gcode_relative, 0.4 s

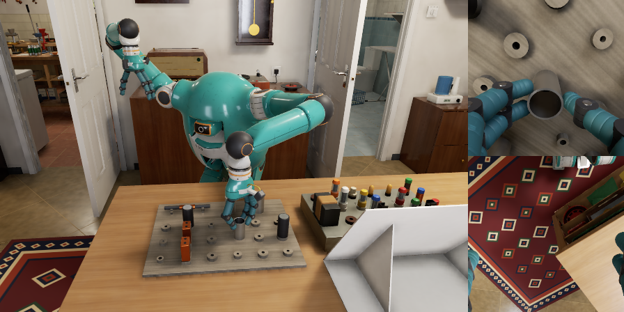R 301 -218 314, 0 0 -100, 0 100 0, 126, tips 0 -75 146, 12 74 147, -12 74 147. L 553 355 65, 0 0 -100, 94 -35 -1, 28, tips 0 24 145, 12 -20 147, -12 -22 147. Base. Camera 1225 681 610, -81 -41 -41, -46 89 0

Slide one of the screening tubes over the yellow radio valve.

T2 G91 G1 X-6.2 Y8.0 Z36.8 A0.0 B0.0 C0.0 S10.6
T2 M100 (thumb) 0.0 -10.3 -2.8
T2 M100 (index) 0.0 2.9 -1.6
T2 M100 (middle) 0.0 7.6 -1.7
